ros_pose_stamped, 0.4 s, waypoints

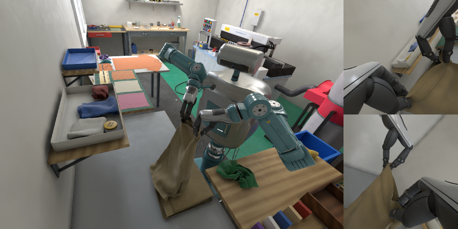R 474 27 414, 26 12 -96, 87 41 28, 0, tips 21 40 124, 22 56 126, 3 50 123. L 531 148 441, 21 -22 -95, -66 69 -30, 0, tips 16 -34 125, 21 -50 125, 5 -49 126. Base. Camera 933 413 860, -55 -58 -59, -76 65 7
right_pose: {position: {x: 0.4738, y: 0.0266, z: 0.4140}, orientation: {x: 0.531, y: 0.835, z: 0.121, w: 0.076}}
right_gripper: {position: 0.0000}
right_thumb: {thumb_x: 0.0212, thumb_y: 0.0400, thumb_z: 0.1236}
right_index: {index_x: 0.0216, index_y: 0.0559, index_z: 0.1262}
right_middle: {middle_x: 0.0033, middle_y: 0.0502, middle_z: 0.1234}
left_pose: {position: {x: 0.5309, y: 0.1478, z: 0.4414}, orientation: {x: -0.370, y: 0.916, z: -0.141, w: 0.057}}
left_gripper: {position: 0.0000}
left_thumb: {thumb_x: 0.0157, thumb_y: -0.0344, thumb_z: 0.1251}
left_index: {index_x: 0.0208, index_y: -0.0498, index_z: 0.1254}
left_middle: {middle_x: 0.0048, middle_y: -0.0486, middle_z: 0.1264}
base: {forward: 0.0000, left: 0.0000, turn_left: 0.000}

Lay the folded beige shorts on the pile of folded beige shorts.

right_pose: {position: {x: 0.4503, y: 0.0514, z: 0.4049}, orientation: {x: 0.541, y: 0.832, z: 0.102, w: 0.066}}
right_thumb: {thumb_x: 0.0198, thumb_y: 0.0697, thumb_z: 0.1086}
right_index: {index_x: 0.0189, index_y: 0.0310, index_z: 0.1142}
right_middle: {middle_x: 0.0044, middle_y: 0.0440, middle_z: 0.1196}
left_pose: {position: {x: 0.5075, y: 0.1739, z: 0.4301}, orientation: {x: -0.365, y: 0.922, z: -0.124, w: 0.049}}
left_thumb: {thumb_x: 0.0192, thumb_y: -0.0703, thumb_z: 0.1081}
left_index: {index_x: 0.0189, index_y: -0.0281, index_z: 0.1144}
left_middle: {middle_x: 0.0050, middle_y: -0.0357, middle_z: 0.1190}
